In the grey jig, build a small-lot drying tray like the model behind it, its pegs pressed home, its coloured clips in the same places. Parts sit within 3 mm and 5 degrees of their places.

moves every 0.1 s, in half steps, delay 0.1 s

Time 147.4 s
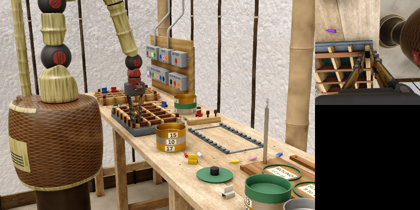C514 R469633700499600500407499463016e436467682

hold
hold
R496506498
R496502498500500502513
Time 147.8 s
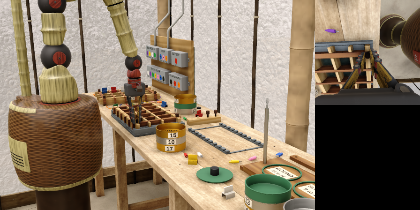C514 R469633700499600500407499463016e436467683

hold
hold
hold
hold
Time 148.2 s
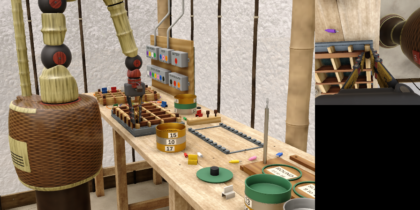C514 R469633700499600500407499463019e435467682

hold
R498498498
R498470498500500500500
R508438502500500500497
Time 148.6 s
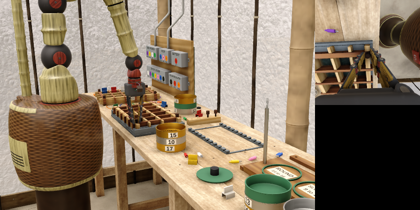C514 R468632700498600499407498463028e434466682

R547424518500502498500
R585436534
R618464547500504500500
R630486554500504500500
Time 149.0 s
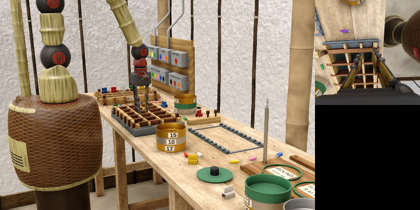C514 R480620705499600499407499464029e432461680

R630496554500506500500
R628494552502506498500
R626494549502506496500
R626496551502506496500
